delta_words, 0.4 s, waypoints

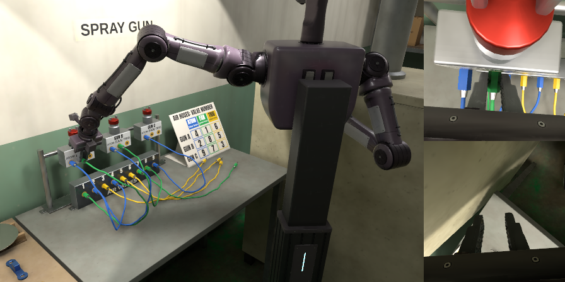R 483 631 1497, -9 89 44, -5 44 -90, 28. L -481 616 1227, -34 90 29, 65 0 76, 16. Base. Camera 846, 1 40 92, 100 -3 0

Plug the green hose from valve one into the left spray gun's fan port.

R right 1 L right 3 up 1 tipaway 0 open 12 B500500500
